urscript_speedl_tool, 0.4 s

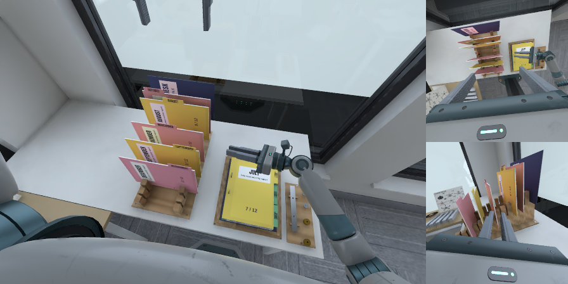R 71 606 387, -91 18 37, 41 36 84, 20. L -81 162 437, 0 100 0, 98 0 -20, 128. Base. Head 12 54. Camera 818, 0 82 58, 100 0 0

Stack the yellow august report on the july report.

speedl(in_tool([0.103, 0.115, 0.098, 0.20, -0.40, -0.55]), a=5) # right
rq_move(209) # right
speedl(in_tool([0.000, 0.000, 0.000, 0.00, 0.00, 0.00]), a=5) # left
rq_move(0) # left
set_base([0.000, 0.000, 0.000])
set_head([0.00, 0.00])
